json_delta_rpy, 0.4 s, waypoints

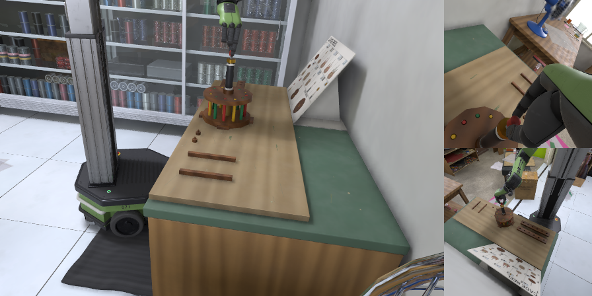R 401 -487 988, 2 -1 -100, -8 -100 1, 4, tips 15 33 124, 16 59 126, 7 45 63, -10 43 56. Base. Camera 159 -1441 1169, 21 85 -48, 98 -20 7

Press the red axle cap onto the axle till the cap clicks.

{"arm": {"position": {"x": -0.4, "y": 1.2, "z": -4.9}, "rotation": {"roll": 0.1, "pitch": 0.0, "yaw": 0.0}, "grip": 0.00, "thumb": {"thumb_x": 2.2, "thumb_y": 19.7, "thumb_z": -7.0}, "index": {"index_x": 3.2, "index_y": -20.6, "index_z": -7.9}, "middle": {"middle_x": 0.0, "middle_y": -1.0, "middle_z": 1.0}, "ring": {"ring_x": 0.0, "ring_y": -0.8, "ring_z": 0.5}}, "base": {"forward": 0.0, "left": 0.0, "turn_left": -0.1}}
